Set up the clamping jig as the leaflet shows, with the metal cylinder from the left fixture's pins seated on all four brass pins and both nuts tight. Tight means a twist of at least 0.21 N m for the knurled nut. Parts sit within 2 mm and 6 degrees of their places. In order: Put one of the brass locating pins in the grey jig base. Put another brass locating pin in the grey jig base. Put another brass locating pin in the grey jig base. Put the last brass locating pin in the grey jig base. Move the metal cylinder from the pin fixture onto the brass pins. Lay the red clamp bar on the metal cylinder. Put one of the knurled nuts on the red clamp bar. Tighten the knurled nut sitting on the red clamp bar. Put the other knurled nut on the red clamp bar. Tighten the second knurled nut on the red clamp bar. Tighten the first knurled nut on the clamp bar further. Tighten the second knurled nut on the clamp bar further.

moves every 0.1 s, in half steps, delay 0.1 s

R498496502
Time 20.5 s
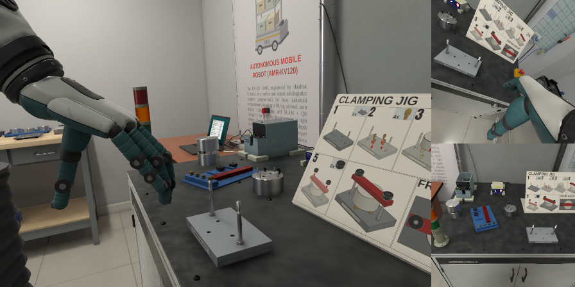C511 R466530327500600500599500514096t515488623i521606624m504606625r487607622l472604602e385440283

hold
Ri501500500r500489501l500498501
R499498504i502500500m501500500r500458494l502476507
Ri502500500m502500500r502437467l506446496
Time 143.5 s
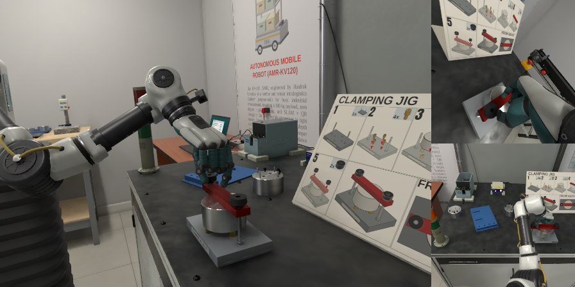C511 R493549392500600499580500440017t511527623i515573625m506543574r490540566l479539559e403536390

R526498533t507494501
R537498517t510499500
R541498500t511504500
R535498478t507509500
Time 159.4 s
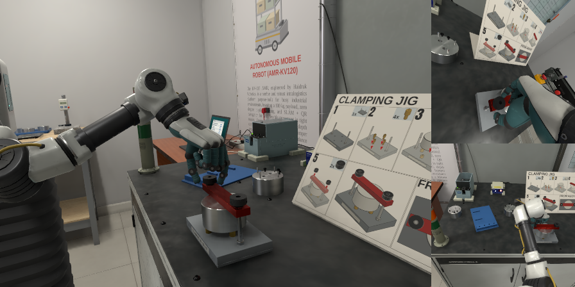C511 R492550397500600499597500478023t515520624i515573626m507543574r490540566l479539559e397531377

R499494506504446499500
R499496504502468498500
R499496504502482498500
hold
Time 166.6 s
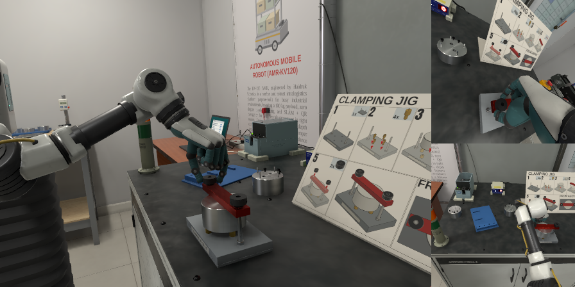C511 R492550399500600501598500478018t516524624i516568626m507545563r490543556l478541551e397531377

Rt499498500i499503500m500500506r500498507l501498506
Rm500500506
Rm499499505r500501503l500500503
Rr500500502l500500502
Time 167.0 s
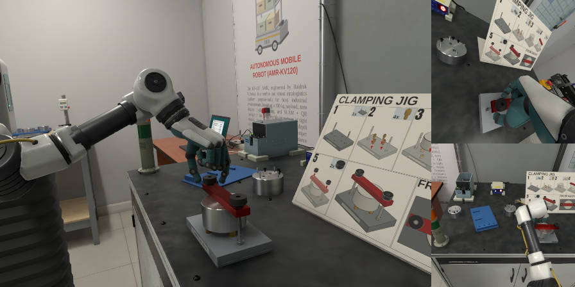C511 R492550399500600501597500478024t516520624i515573626m507544570r490541563l479539557e397531377

Rm500500502r500500502
Rr500499502
Rl501500501
R498492502
R498484502500504500500
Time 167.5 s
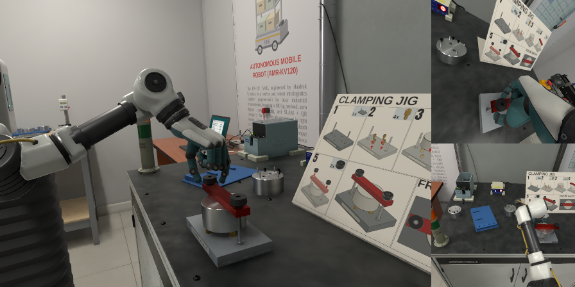C511 R492550399500600501597500478024t516520624i515573626m506544574r490540566l479539559e397531377

R499474496498508500500
R502468488498510500500
R509466471500512500500
R520472449500520500500
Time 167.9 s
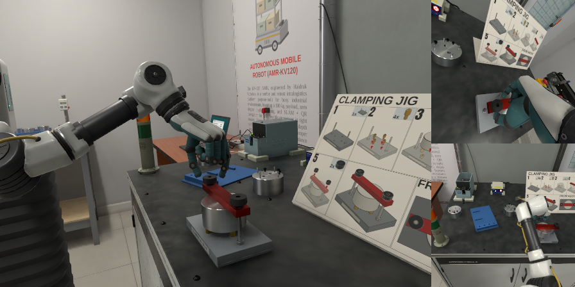C511 R493545397501600500596500473024t516520624i515573626m506544574r490540566l479539559e399530378

R526482428500528500500
R533490413498534500500
R533496411498534500500
R532500415498534500500
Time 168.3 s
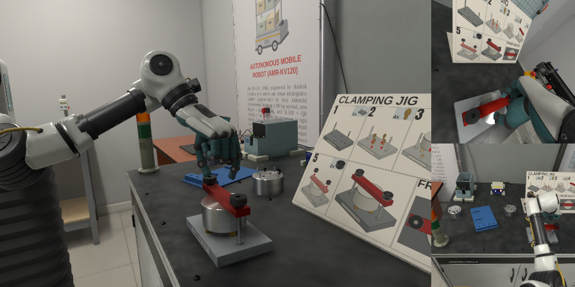C511 R498543382500600500589500455024t515520624i515574626m506544574r490540566l479539559e402526377

R528504426498530500500
R521506443498522500500
R513506464498514500500
R503504484
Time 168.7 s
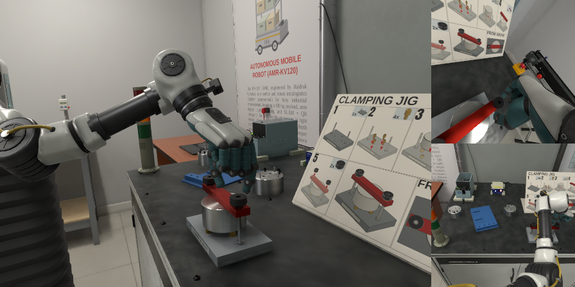C511 R504544368500600500580500440024t515520624i515574626m506544574r490540566l479539559e407524381

hold
R496496501
hold
hold
hold
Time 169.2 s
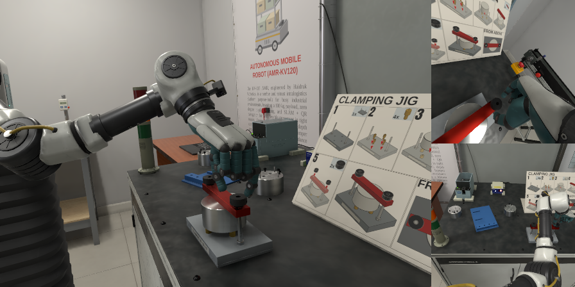C511 R504545367500600500579500438024t515520624i515574626m506544574r490540566l479539559e408524382

hold
R496494499
hold
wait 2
R499506504500486498500
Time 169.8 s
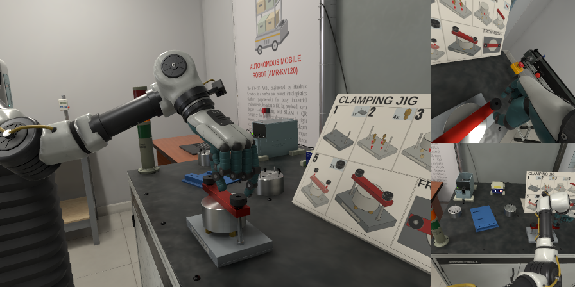C511 R504544367500600500579500438024t515520624i515574626m506544574r490540566l479539559e408524382

R503514505500470498500
R502520502500460500500
R500516500500458500500
R498510502502460500500
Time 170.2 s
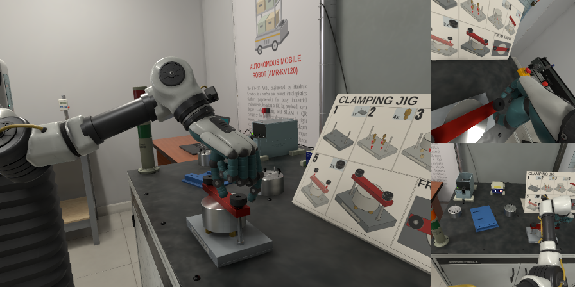C511 R505548367500600500589500455024t515520624i515574626m506544574r490540566l479539559e405523378

R498504502502458498500
R498500502500442498500
R498498500500424500500
R498496500500418500500
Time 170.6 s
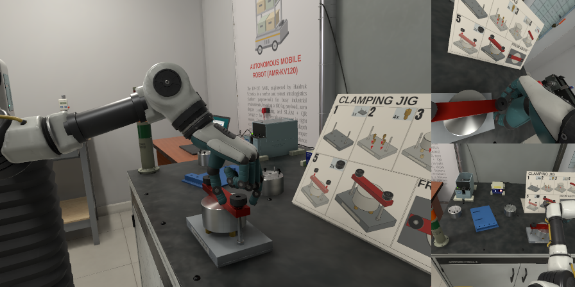C511 R505550367500600500599500488024t515520624i515574626m506544574r490540566l479539559e401519371

R498494500500418498500
R498496502500422500500
R498494502500428500500
R497496506500438500500
